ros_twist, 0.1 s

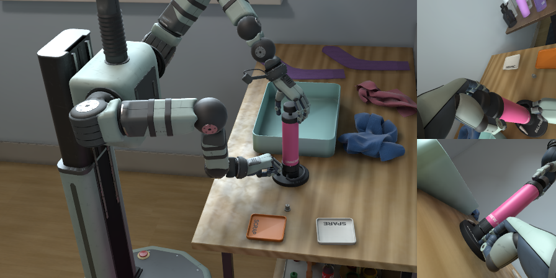R 472 105 18, 56 31 -77, 67 37 64, 0, tips 18 37 67, 14 40 105, 5 36 63, -8 34 56. L 505 127 216, -1 0 -100, -94 35 1, 59, tips 13 -3 105, 18 -75 106, 4 -75 105, -11 -75 102. Base. Camera 831 -1401 1158, -30 79 -54, 95 31 -7

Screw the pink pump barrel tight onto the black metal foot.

right_twist: {linear: {x: 0.001, y: -0.004, z: 0.000}, angular: {x: 0.00, y: 0.00, z: 0.00}}
right_gripper: {position: 0.000}
right_thumb: {thumb_x: 0.000, thumb_y: 0.000, thumb_z: 0.000}
right_index: {index_x: 0.000, index_y: 0.000, index_z: 0.000}
right_middle: {middle_x: 0.000, middle_y: 0.000, middle_z: 0.000}
right_ring: {ring_x: 0.000, ring_y: 0.000, ring_z: 0.000}
left_twist: {linear: {x: 0.006, y: -0.001, z: -0.006}, angular: {x: 0.01, y: 0.01, z: 1.90}}
left_gripper: {position: 0.059}
left_thumb: {thumb_x: 0.000, thumb_y: 0.000, thumb_z: 0.000}
left_index: {index_x: 0.000, index_y: 0.000, index_z: 0.000}
left_middle: {middle_x: 0.000, middle_y: 0.010, middle_z: 0.000}
left_ring: {ring_x: 0.000, ring_y: 0.000, ring_z: 0.000}
cmd_vel: {linear: {x: 0.000, y: 0.000}, angular: {z: 0.00}}
